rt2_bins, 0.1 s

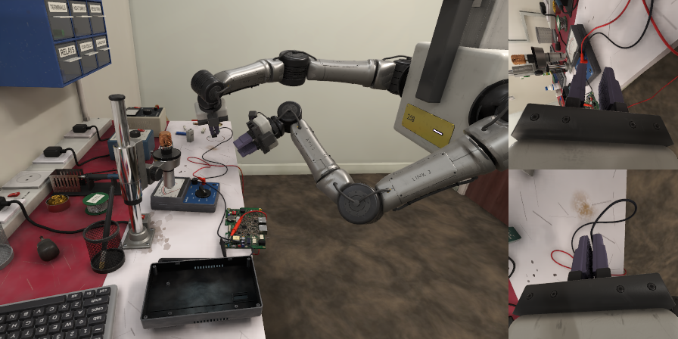R 677 -218 98, -9 -45 -89, -98 -9 15, 5. L 598 -69 91, 85 23 -47, -45 -16 -88, 21. Base. Camera 671 746 438, -13 -88 -45, -99 12 5

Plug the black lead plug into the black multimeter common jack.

0 122 141 127 128 137 135 255 125 121 129 133 120 125 199 128 128 128
